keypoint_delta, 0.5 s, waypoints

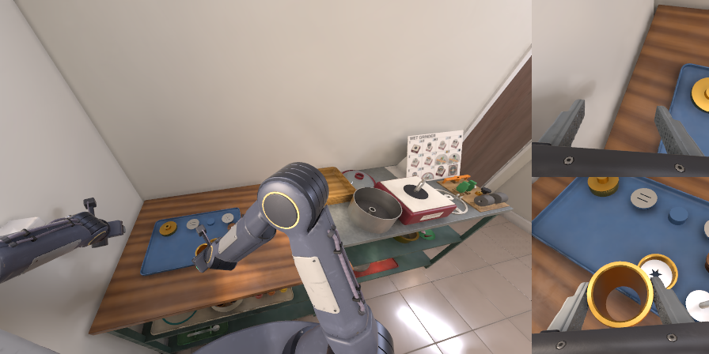R -227 638 331, -50 75 43, 65 0 76, 66. L -569 563 363, -47 77 44, 85 25 47, 78. Base. Camera 755, 0 64 77, 100 0 0

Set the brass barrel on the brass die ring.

R505498500510500514495500491 L500500500 B500500500
